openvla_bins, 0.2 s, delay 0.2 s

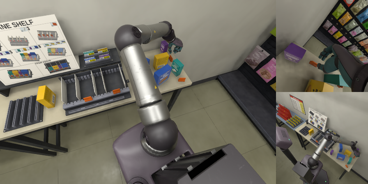R 250 -290 921, 0 52 85, 94 -28 17, 17, tips 15 31 124, 23 63 125, 6 62 125, -10 40 66, -21 39 60. Base. Camera 694, 0 -51 -86

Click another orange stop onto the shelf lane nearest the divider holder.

128 128 128 128 128 128 45 128 128 128 128 128 128 128 128 128 128 128 128 128 128 128 128 128 128
